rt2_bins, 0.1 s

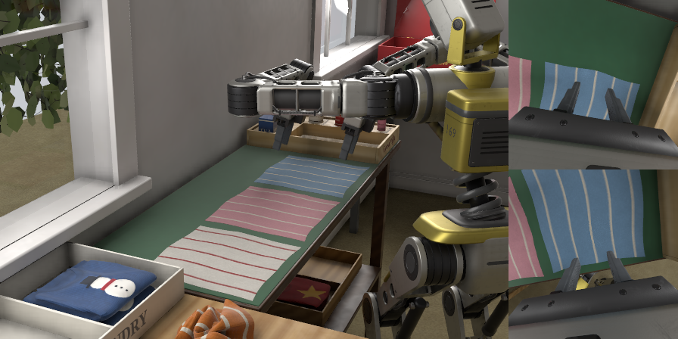R 279 208 82, 14 20 -97, 83 -57 0, 50. L 386 366 82, 14 20 -97, 83 -56 0, 47. Base. Camera -1436 772 678, 92 -17 -34, -18 -98 1

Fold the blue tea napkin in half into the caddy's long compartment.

0 129 128 122 128 128 128 140 129 127 122 128 128 128 146 128 128 128
